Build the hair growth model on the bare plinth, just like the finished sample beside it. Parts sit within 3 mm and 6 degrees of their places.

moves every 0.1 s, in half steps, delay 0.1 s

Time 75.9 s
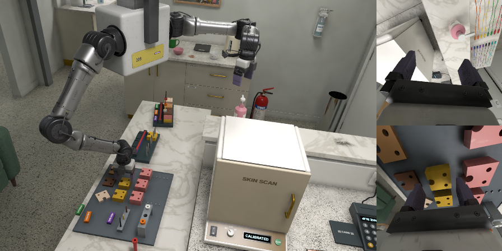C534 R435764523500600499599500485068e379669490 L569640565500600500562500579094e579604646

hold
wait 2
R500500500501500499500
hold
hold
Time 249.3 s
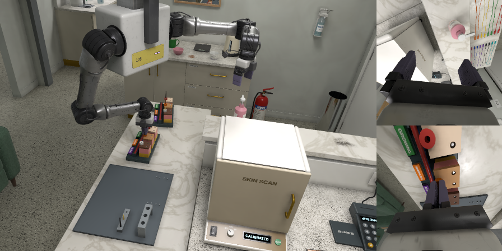C534 R451748602500600500599500485005e383690559 L569640565500600500562500579094e579604645

R500506500500500500513
R500506500
hold
hold
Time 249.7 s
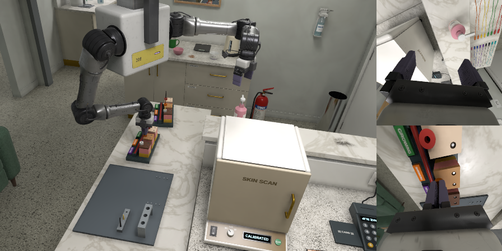C534 R451749602500600500599500485007e383690559 L569640565500600500562500579094e579604645

hold
hold
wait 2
R500490500500500500504
R500478500
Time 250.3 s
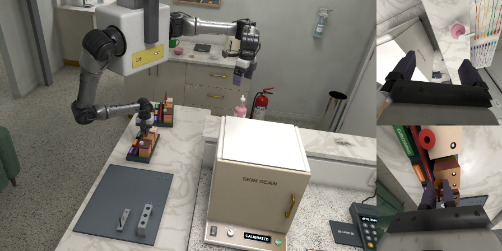C534 R451749602500600500599500485018e383690559 L569640565500600500562500579094e579604645

R499458499
R499444493
R498446465e487498476
R496460429e484500451
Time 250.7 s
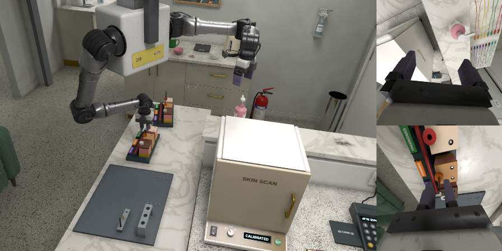C534 R451741602500600501599500485022e381689560 L569640565500600500562500579094e579604646

R496480404e481498434
R495500397e481494428
R493510395e481492425
R493514395e481488425
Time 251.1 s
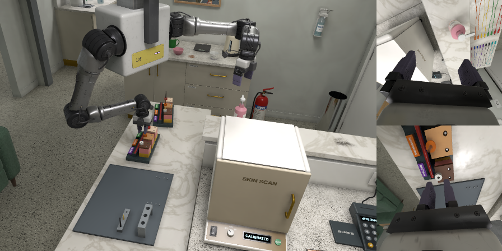C534 R450735583500600501599500485022e377688546 L569640565500600500562500579094e579604646

R495516397e484484425
R495516397
R493516395
R492516397
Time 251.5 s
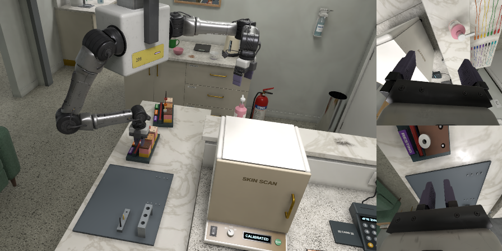C534 R449739560500600500599500485022e373685530 L569640565500600500562500579094e579604646

R493516398
R495518397e492472431
R493518395
R493516395
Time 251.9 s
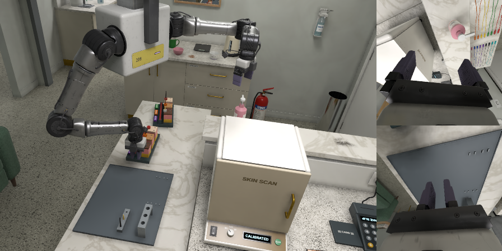C534 R447743535500600501599500485022e370678512 L569640565500600500562500579094e579604646

R493516398
R495516397
R495516397
R493516398e505472452
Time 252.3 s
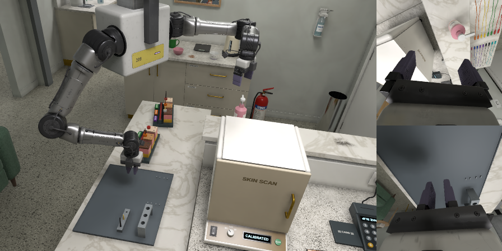C534 R446746515500600501599500485022e370673504 L569640565500600500562500579094e579604646

R493516398
R493516398
R493520401
R493522404
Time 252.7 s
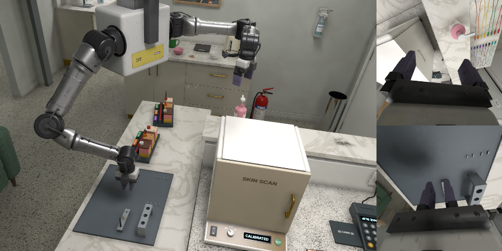C534 R445750492500600501599500485022e371668494 L569640565500600500562500579094e579604646

R495524414
R496528426497500500500
R497530446
R497530466
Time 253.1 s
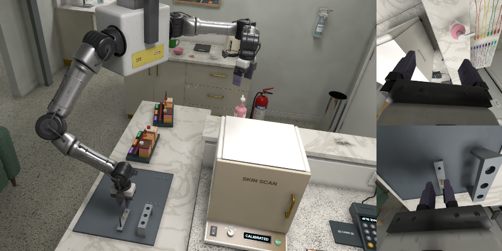C534 R444755473500600500599500485022e376667490 L569640565500600500562500579094e579604645

R498524482
R499518493
hold
R500502500
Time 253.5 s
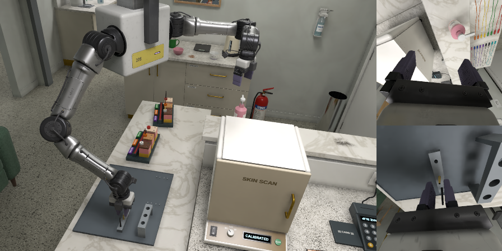C534 R443761467500600500599500485022e379669490 L569640565500600500562500579094e579604645

hold
hold
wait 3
R501508499497500503500
R501516499494498506500
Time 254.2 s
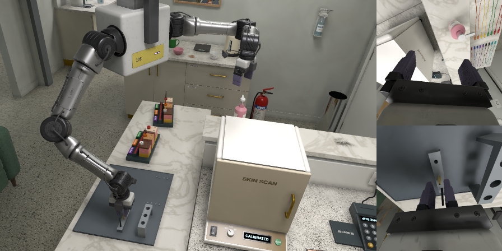C534 R443761467500600499599500485022e379669491 L569640565500600500562500579094e579604645

R501524501
R500530500497500500500
R499526499
R500516500
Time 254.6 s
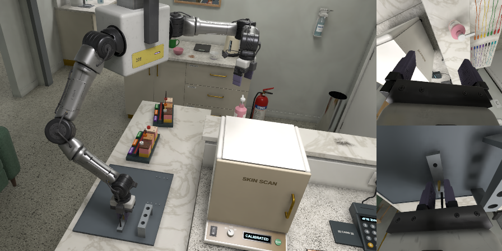C534 R443767467498600496599501485022e383673493 L569640565500600500562500579094e579604645

hold
hold
R500500500500500500478
hold
hold
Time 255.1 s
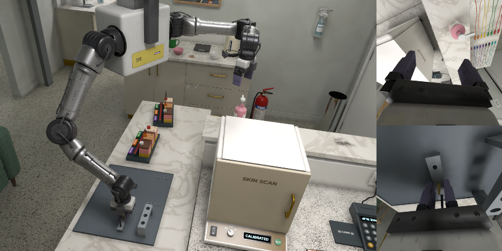C534 R443768467498600496599501485022e383673493 L569640565500600500562500579094e579604645

hold
hold
hold
hold
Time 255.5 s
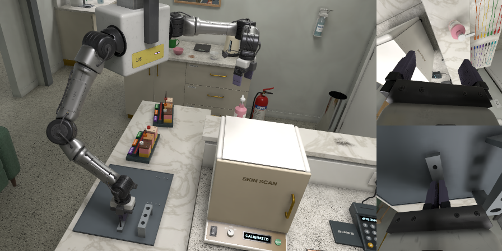C534 R443768467498600496599501485004e383673493 L569640565500600500562500579094e579604645

hold
R500490500
R499478501
R499460507
R500446520e472474483
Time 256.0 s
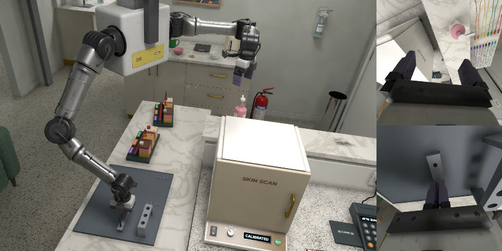C534 R443765467498600496599501485004e382672492 L569640565500600500562500579094e579604646

R502446549
R504454576
R504464596503500500500
R505472603
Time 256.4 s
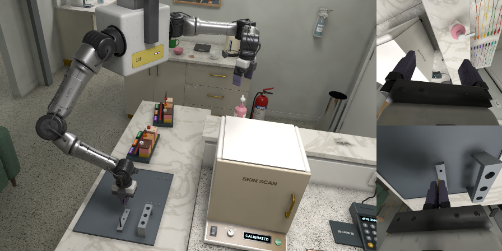C534 R444753480498600496599501485004e375668491 L569640565500600500562500579094e579604645

R505478603503500500500
R505480603
R505480603501500499500
R505482603e495520534
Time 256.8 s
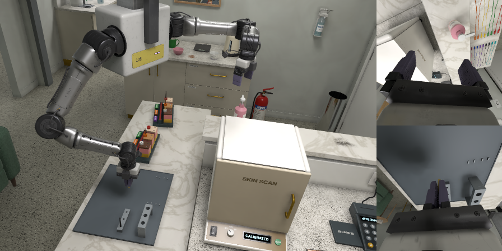C534 R445748503499600497599501485004e370670498 L569640565500600500562500579094e579604646

R505482603503498500500
R507482602
R505482603501500499500
R504482605501500499500
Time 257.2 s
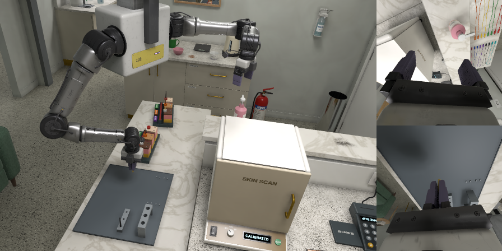C534 R446744526499600499599501486004e370675507 L569640565500600500562500579094e579604645

R503482603
R504480602e509526556
R505480603501500499500
R507482602
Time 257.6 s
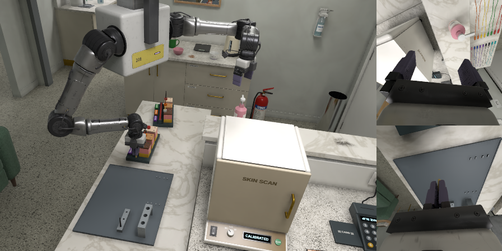C534 R447739548500600499599500486004e370681520 L569640565500600500562500579094e579604645

R505486603503500500500
R505488600e516518566
R504494590
R504504576501500499500
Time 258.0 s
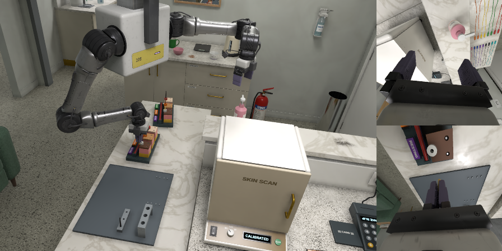C534 R448736571500600500599500486004e373686535 L569640565500600500562500579094e579604645

R501514559
R502522541
R503522520
R500516506
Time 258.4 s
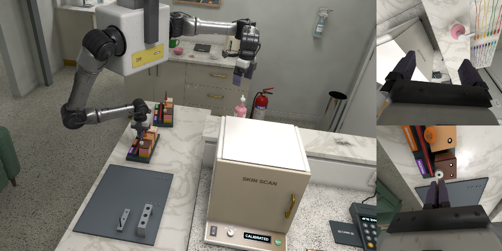C534 R448740582501600501599499486004e375688545 L569640565500600500562500579094e579604645

R499508499
hold
hold
R500500500
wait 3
R500506500500500503500
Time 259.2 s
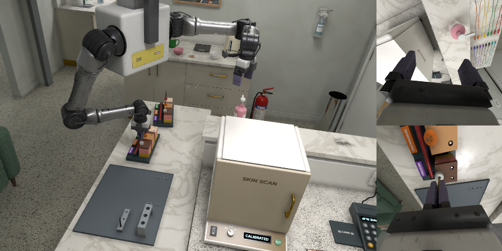C534 R448742583501600501599499486004e375688545 L569640565500600500562500579094e579604646

R501514501499502504500
R503518500e510506498
R501520499
R499524499
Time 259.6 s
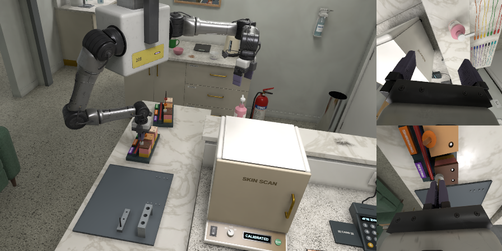C534 R449745583499600500599501485004e377689545 L569640565500600500562500579094e579604646

R497528500
R499528501
R500522500
R499514499
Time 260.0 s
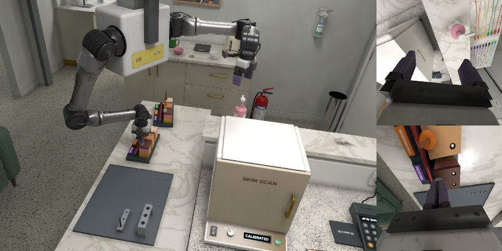C534 R449749583499600501599501485004e377689546 L569640565500600500562500579094e579604645

hold
R499512499499500501500
hold
hold
R499508499
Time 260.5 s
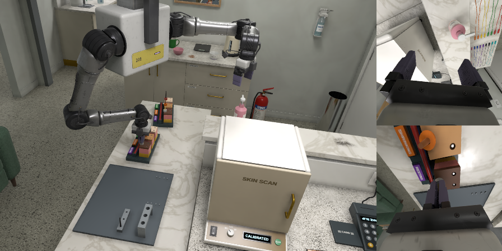C534 R449749583499600500599501485004e378689546 L569640565500600500562500579094e579604645

R499502499
R499498499
R499494499
hold
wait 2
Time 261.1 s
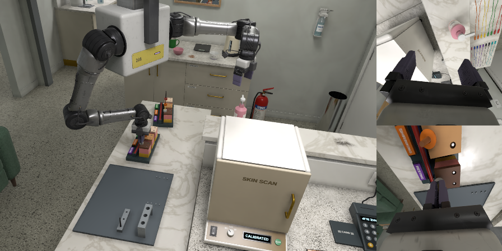C534 R448748583498600500599502485004e377689546 L569640565500600500562500579094e579604645

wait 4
R500502500
R500506500500500500514
hold
hold
hold
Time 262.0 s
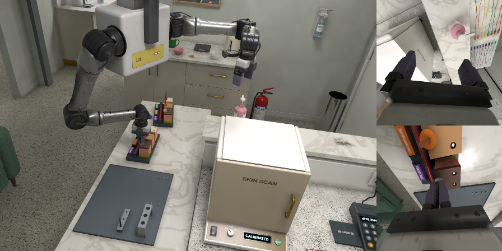C534 R448749583498600500599502485010e377689546 L569640565500600500562500579094e579604645

hold
hold
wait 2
R500490500500500500504
R501478499
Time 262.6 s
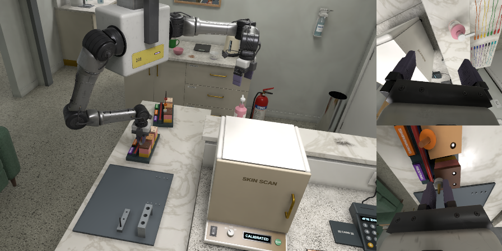C534 R448748583498600500599502485018e377689546 L569640565500600500562500579094e579604645

R500460489e494496486
R498450470
R496460435
R493478407500500500500
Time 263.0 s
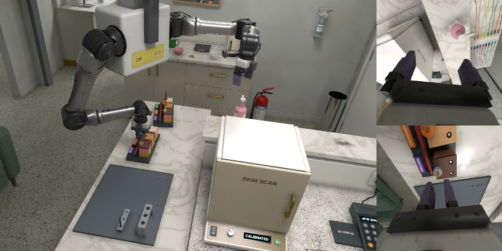C534 R448739578499600500599501485022e376688544 L569640565500600500562500579094e579604646

R493494393e482482421
R495504391e485478418
R496508390e485476421
R493508390e485472427
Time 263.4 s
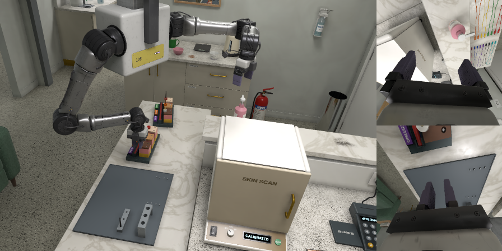C534 R447739552499600500599501485022e371683524 L569640565500600500562500579094e579604646

R493510390e486468428
R493510393e488466432
R495510391
R495510391
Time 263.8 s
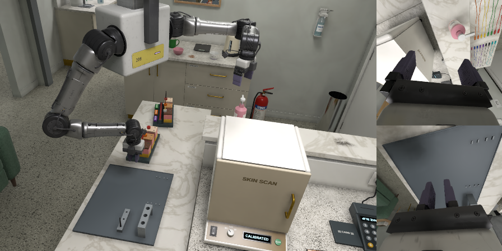C534 R446741527499600500599502485022e369675509 L569640565500600500562500579094e579604646

R495510391499500499500
R495510391
R492510391
R493510390e504466450
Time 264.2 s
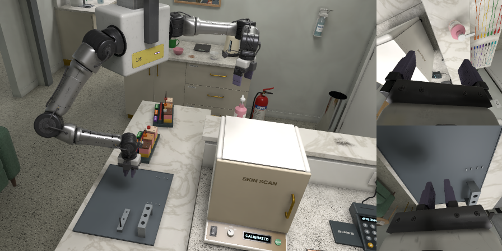C534 R445743506499600500599501485022e368670500 L569640565500600500562500579094e579604646

R495510391
R495508391
R493512393
R492516394
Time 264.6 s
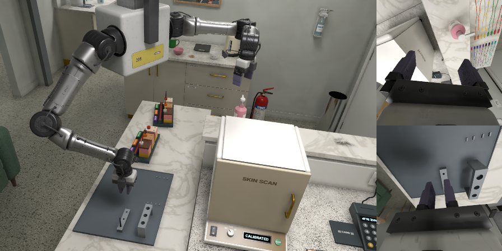C534 R443745482499600500599501485022e370664491 L569640565500600500562500579094e579604646

R495518405
R495522419
R497528441
R498530459
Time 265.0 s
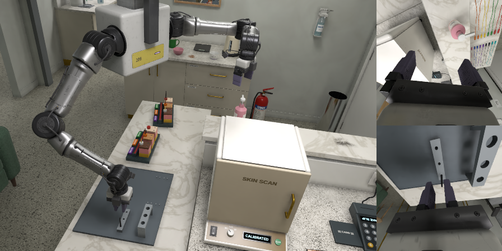C534 R442750462499600500599501485022e375663486 L569640565500600500562500579094e579604646

R500526477
R498518490
hold
R500502500
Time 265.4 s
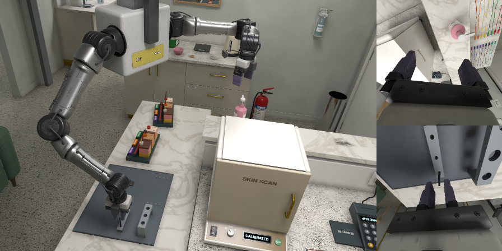C534 R442755458499600500599501485022e379665486 L569640565500600500562500579094e579604645

hold
R500500500501500499500
hold
hold
hold
